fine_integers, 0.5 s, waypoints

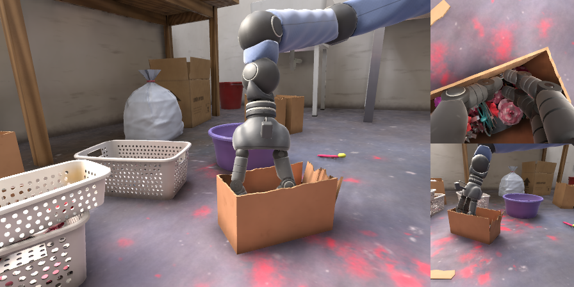R 952 -155 64, 14 35 -92, 94 -35 0, 0, tips 0 -11 176, 15 11 179, -15 10 178. Camera 1135 235 309, -23 -94 -26, -97 25 -3
95163,-15458,6427,-23732,-16400,-4713,0,0,-1096,17627,1517,1063,17852,-1517,959,17758

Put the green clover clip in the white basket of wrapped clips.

95180,-15542,7162,-23781,-16448,-4600,0,0,-950,17584,1517,775,17739,-1517,906,17826
